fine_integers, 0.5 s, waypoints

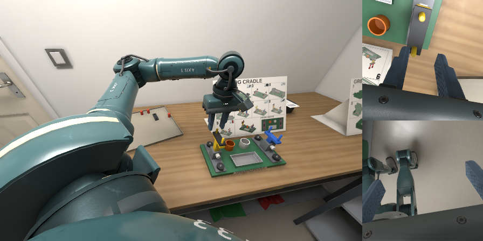R 329 -319 321, 0 0 -100, 0 -100 0, 110. L 407 242 182, 1 1 -100, -87 50 -1, 35. Base. Head 49 37. Camera 86 65 466, 52 61 -60, 76 -65 0
32913,-31916,32110,-31411,-10,-2,11000,40730,24158,18204,-15628,27101,25,3499,0,0,0,8622,6484

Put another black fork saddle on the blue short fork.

32894,-31864,32162,-31416,-10,-4,11000,39540,42482,14059,-17017,26322,16,3799,15,0,0,8620,6484
